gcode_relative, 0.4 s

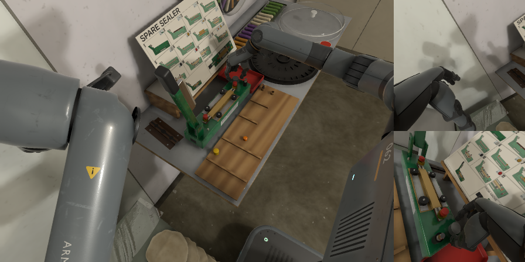R 572 -497 935, 0 0 -100, 87 50 0, 22, tips 17 20 124, 26 73 125, 6 43 71, -13 41 63. L 583 167 1311, 0 0 -100, -100 0 0, 96, tips 17 13 122, 29 -106 123, 6 -107 125, -18 -107 121. Base. Camera 265 214 1660, 34 -44 -83, -85 -53 -7

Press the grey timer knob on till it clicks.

T1 G91 G1 X-18.6 Y-16.2 Z14.6 A0.0 B0.0 C0.0 S22.1
T1 M100 (middle) 0.0 -0.1 1.3
T1 M100 (ring) 0.0 -0.2 1.6
